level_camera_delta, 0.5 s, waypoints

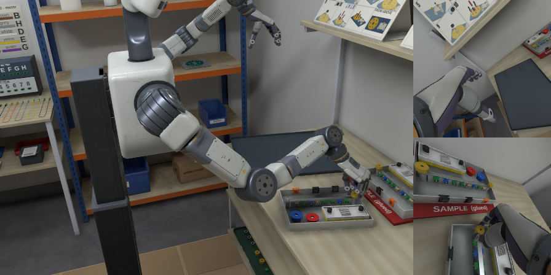R 455 764 1075, -1 100 1, 88 1 -48, 10, tips 16 30 124, 15 64 126, 7 45 70, -10 42 62, -22 41 56. L 209 350 1526, 0 100 0, -97 0 -23, 96, tips 15 12 123, 21 -106 124, 4 -106 125, -13 -107 122, -28 -104 102. Base. Camera 814, -3 44 90, 100 6 0

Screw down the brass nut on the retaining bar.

R500500500500500500502t486501500i514499500m500500499l500500500 L500500500
